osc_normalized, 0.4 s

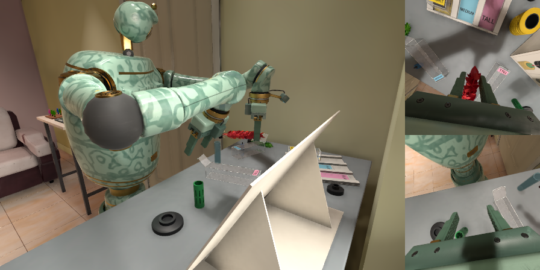R 379 -160 948, -47 24 -85, 46 89 0, 65. L 557 8 934, -4 0 -100, -2 -100 0, 30. Base. Camera 535 -757 1178, -21 93 -30, 98 21 -4

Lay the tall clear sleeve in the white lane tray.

[0.000, 0.000, 0.000, 0.000, 0.000, 0.000, -0.18, 0.002, 0.001, 0.001, 0.000, 0.000, 0.000, 0.48, 0.185, 0.034, 0.278]
